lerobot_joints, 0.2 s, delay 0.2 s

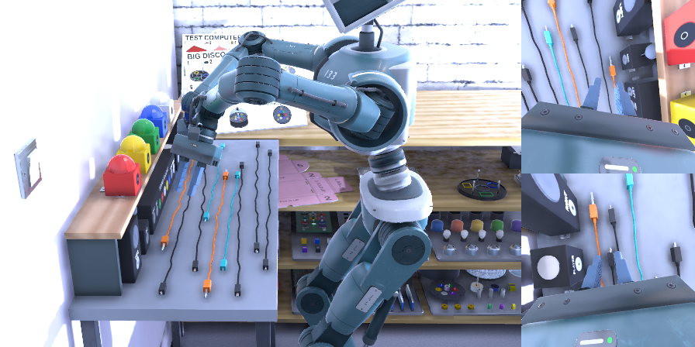R joints 96 33 -115 93 -103 93 -33, 492 -261 57, 4 -51 -86, -100 -7 -1, 23. L joints 119 32 -126 112 82 -79 145, 476 205 135, 31 35 -89, 90 -40 15, 26. Torso joints 400. Base. Camera 271 1647 780, 1 -92 -39, -100 -1 -1
{"right_j1.pos": 96.5, "right_j2.pos": 32.8, "right_j3.pos": -115.4, "right_j4.pos": 93.0, "right_j5.pos": -102.9, "right_j6.pos": 93.2, "right_j7.pos": -32.8, "right_grip.pos": 21, "left_j1.pos": 118.6, "left_j2.pos": 31.7, "left_j3.pos": -125.7, "left_j4.pos": 111.8, "left_j5.pos": 82.2, "left_j6.pos": -78.7, "left_j7.pos": 144.9, "left_grip.pos": 24, "t1.pos": 400.0, "forward.pos": 0.0, "left.pos": 0.0, "turn_left.pos": 0.0}

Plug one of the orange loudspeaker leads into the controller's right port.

{"right_j1.pos": 96.2, "right_j2.pos": 32.7, "right_j3.pos": -115.5, "right_j4.pos": 92.8, "right_j5.pos": -103.1, "right_j6.pos": 92.9, "right_j7.pos": -32.7, "right_grip.pos": 21, "left_j1.pos": 103.4, "left_j2.pos": 32.0, "left_j3.pos": -120.9, "left_j4.pos": 103.2, "left_j5.pos": 69.1, "left_j6.pos": -84.6, "left_j7.pos": 156.9, "left_grip.pos": 24, "t1.pos": 402.7, "forward.pos": -0.2, "left.pos": 0.2, "turn_left.pos": 0.0}
